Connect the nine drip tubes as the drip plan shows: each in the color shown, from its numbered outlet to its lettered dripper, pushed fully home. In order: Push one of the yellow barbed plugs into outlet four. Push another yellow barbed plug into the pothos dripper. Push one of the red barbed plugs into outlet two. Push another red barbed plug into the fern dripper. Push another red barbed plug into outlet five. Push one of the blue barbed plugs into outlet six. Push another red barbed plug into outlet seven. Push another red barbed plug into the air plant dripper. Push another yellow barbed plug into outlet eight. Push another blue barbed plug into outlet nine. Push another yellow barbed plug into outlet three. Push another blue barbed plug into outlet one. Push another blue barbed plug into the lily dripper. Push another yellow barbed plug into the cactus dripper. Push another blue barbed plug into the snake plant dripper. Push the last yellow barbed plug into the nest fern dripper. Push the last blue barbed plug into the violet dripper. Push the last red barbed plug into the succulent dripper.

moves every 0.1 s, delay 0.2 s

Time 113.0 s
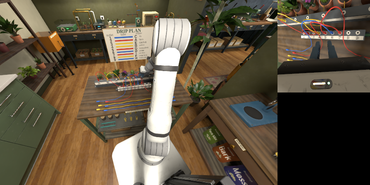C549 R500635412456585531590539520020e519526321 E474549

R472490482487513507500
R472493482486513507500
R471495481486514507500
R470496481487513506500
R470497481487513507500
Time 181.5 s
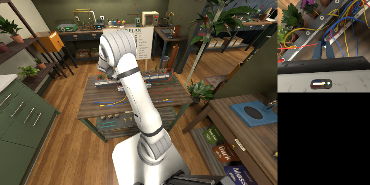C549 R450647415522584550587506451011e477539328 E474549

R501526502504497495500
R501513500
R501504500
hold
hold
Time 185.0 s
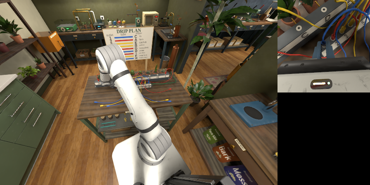C549 R450667417527577558591500457011e469550336 E474549

hold
hold
hold
R501508500
R501514500
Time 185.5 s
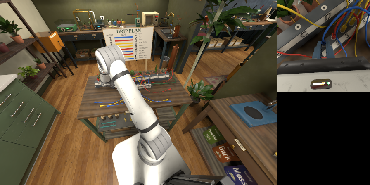C549 R450668417527576559591500458011e469551336 E474549

R501516500
R501517500
R501513500
R501512500
R501507500
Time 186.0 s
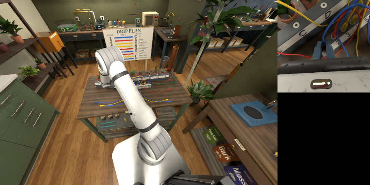C548 R449671418528575560591501458011e467553338 E474549

R501502500
R501501500
hold
hold
R501501499499500500510
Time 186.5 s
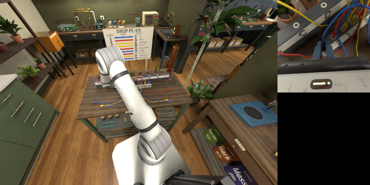C549 R450670417527576559591500458011e468552337 E474549

R501501499500500500509
hold
hold
R500500500499500500500
hold
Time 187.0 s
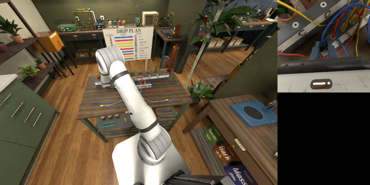C549 R450671417527576559591500458020e468552337 E474549

hold
hold
R497489494
R495477488500499500500
R495466483496495497500
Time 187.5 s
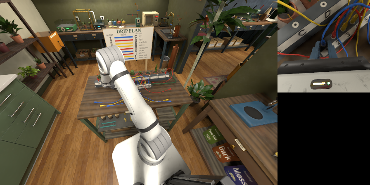C549 R450670416527577558591500458020e469551336 E474549

R498462482492491494500
R503460485489489492500
R510459488488488491500
R516460491488487491500
R521462493488487491500
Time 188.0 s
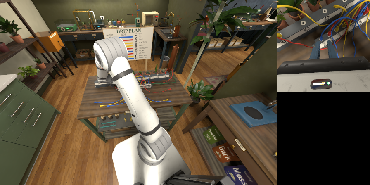C549 R450651409527581552595486472020e476538326 E474549

R526466492488487490500
R530469491488487490500
R534474489488487491500
R537479488488487491500
R540485487488487490500
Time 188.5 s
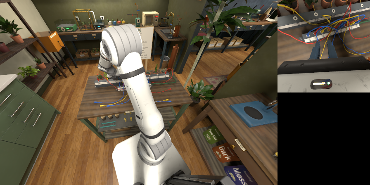C549 R463634404529586541595468500020e488529317 E474549

R540489487488487490500
R542492486488487491500
R542494486488487491500
R543497486488487490500
R542499487488487490500
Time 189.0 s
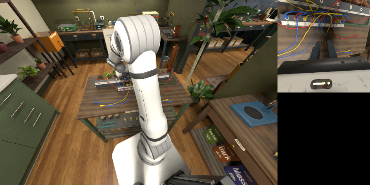C549 R484628397535589530585457529020e498523311 E474549

R542500487489487491500
R542499486489487491500
R542499486488487490500
R542499487488487490500
R542501487488488490500
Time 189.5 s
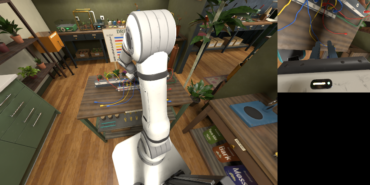C549 R505628390543588521568453556020e504521307 E474549

R542502486489488491500
R542504486489487491500
R541507487488487490500
R540511487488487490500
R539515488488487490500
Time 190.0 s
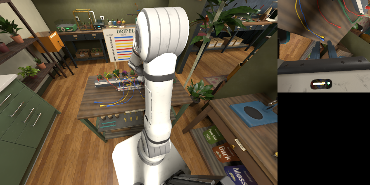C549 R526630383553584514545458579020e509520305 E474549

R538519488489487491500
R535523489489487491500
R532527490488487490500
R528531491488487490500
R525535492489487491500
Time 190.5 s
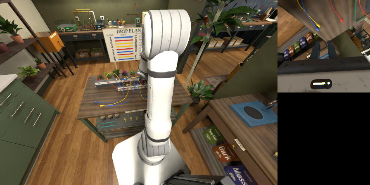C549 R545640377563577510519471594020e512522312 E474549

R521537494489487491500
R518539495489487490500
R515540496489488490500
R513537496489489492500
R511532496491490493500
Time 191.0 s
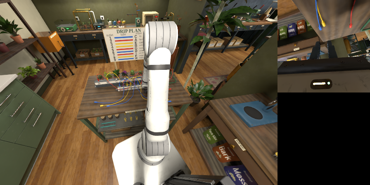C549 R555659374573568511494490599020e514533332 E474549

R506519497495493496500
R502507499498497498500
hold
hold
hold
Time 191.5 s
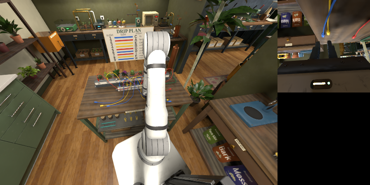C549 R558668373576564512484500599020e514540342 E474549

R514504502500503500496
R527509503500505500500
R534516504500506501500
R530519504500506501500
R518518502
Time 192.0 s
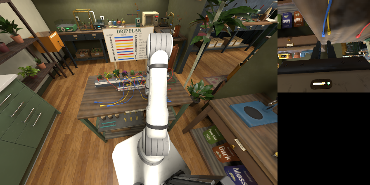C549 R567672374576564508489500599016e520543345 E474549

R508516501
R501510499
hold
R500502499
R500503500
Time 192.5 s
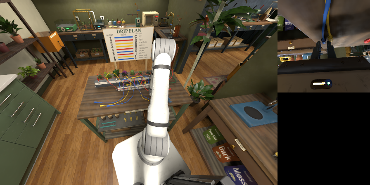C549 R572678374576564505493500600016e524549350 E474549

R500505500
R500506500
hold
hold
R499495500499500501504
